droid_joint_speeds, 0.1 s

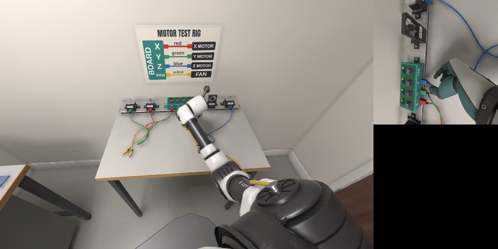R joints 25 20 84 3 -76 149, 602 -433 61, 88 8 -46, -33 -58 -74, 12, tips 15 28 125, 15 66 125, 7 44 74, -10 40 66, -21 39 59. Torso joints 349. Base. Head -34 45. Camera 76 -51 631, 56 -40 -72, -56 -83 2

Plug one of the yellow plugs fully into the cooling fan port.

[0.03, -0.37, 0.30, -0.97, -0.59, -0.46, 0.87, 0.000, 0.000, 0.000, 0.000, 0.000, 0.000, 0.000, 0.000, 0.000, 0.000, 0.000, 0.000, 0.000, 0.000, 0.000, 0.000, 0.000, 0.000, 0.00, 0.00, 0.00]
